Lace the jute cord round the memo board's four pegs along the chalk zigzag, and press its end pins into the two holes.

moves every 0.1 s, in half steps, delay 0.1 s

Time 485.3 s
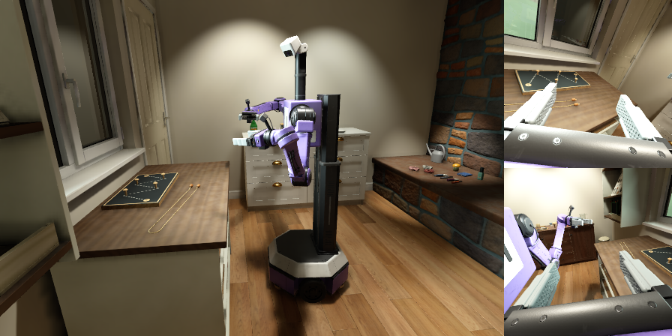C516 R492534661495507400400493504094e551520777 L486543531420507559558485580094e554596555

hold
B500500503
B500500509
B500500519
B500500529
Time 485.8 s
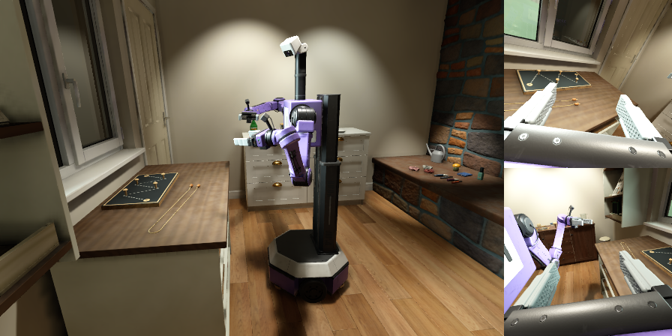C516 R491534659498507400400493502094e548520776 L489543529418507557556485581094e556596554

R500500498 L502500498 B500500539
B500500547
R500500498 L502500498 B500500555
B500500562
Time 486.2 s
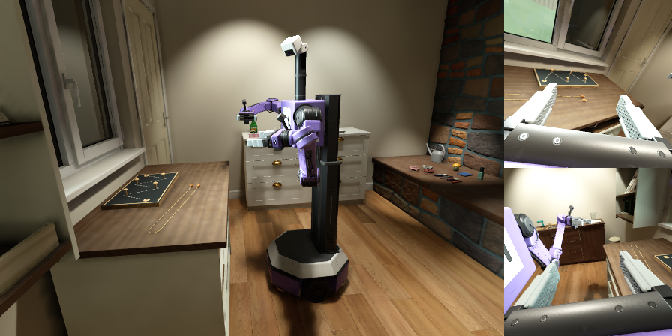C516 R490534647511507401401493489094e531519771 L505543518412507546545485588094e568596552

B500500569
R500500498 L502500498 B500500574
B500500579
B500500582
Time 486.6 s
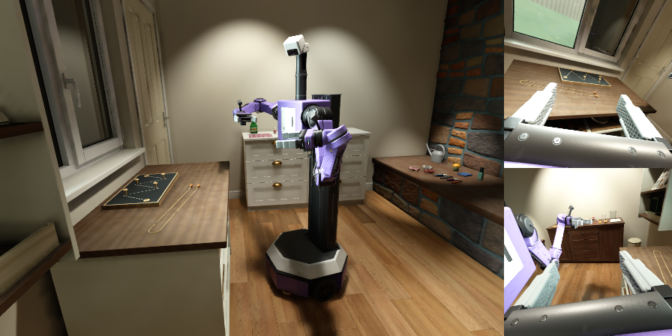C516 R491534628531507405405493469094e505519758 L533543505404507527526485595094e587596552

B500500584
B500500585
B500500586
B500500585
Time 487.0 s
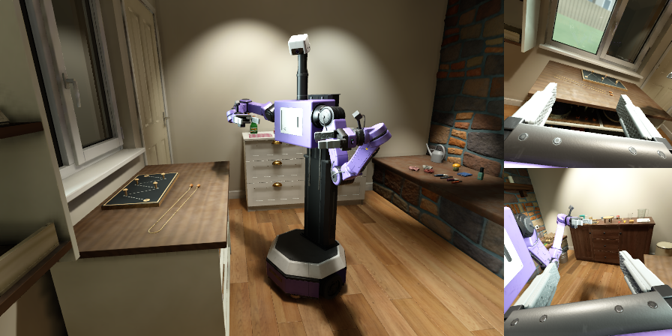C516 R498534607553507416416493447094e480519736 L568543498400507503502485599094e610596556

B500500583
B500500579
B500500575
B500500569
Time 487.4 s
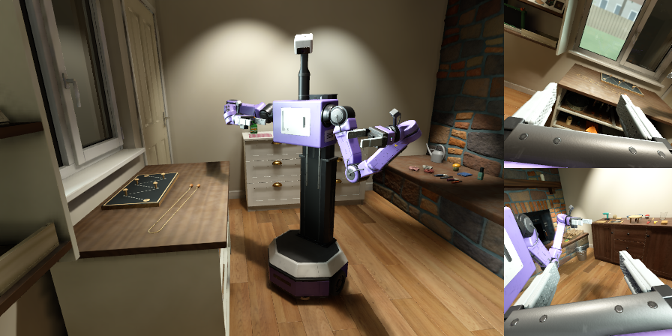C516 R508534590571507430430493429094e461519711 L601543499402507480479485597094e629596566

B500500563
B500500555
L498500500 B500500548
B500500539
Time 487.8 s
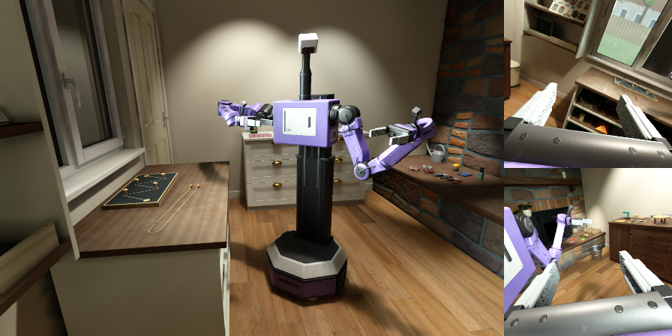C516 R518534579582507443443493418094e452519691 L625543505407507464464485592094e641596575

R498500502 B500500530
L498500500 B500500520
B500500510
L496498499 B503500505
